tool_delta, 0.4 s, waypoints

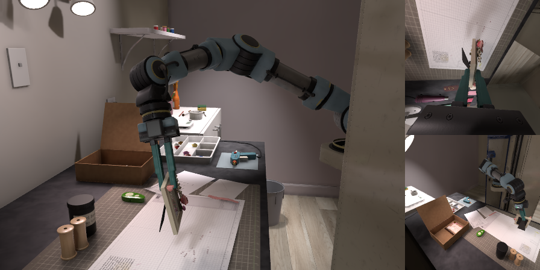R -74 270 619, 18 91 -38, 97 -22 -7, 13. Camera 1192, 0 25 97, 100 0 0

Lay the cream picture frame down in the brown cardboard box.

R555466460498522452496
